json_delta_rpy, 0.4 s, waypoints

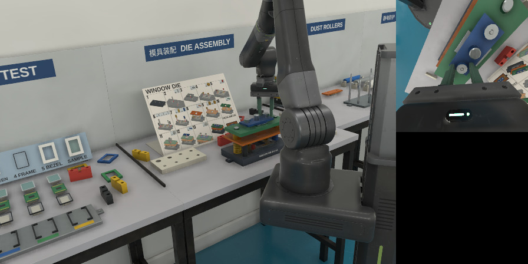R 254 -362 157, 0 0 -100, 100 7 0, 34. Base. Camera -31 966 600, 38 -86 -35, -92 -38 -7

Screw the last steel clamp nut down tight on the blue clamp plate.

{"arm": {"position": {"x": -0.2, "y": -0.1, "z": 0.2}, "rotation": {"roll": -0.1, "pitch": -0.1, "yaw": 0.0}, "grip": 0.00}, "base": {"forward": 0.0, "left": -0.1, "turn_left": 0.0}}
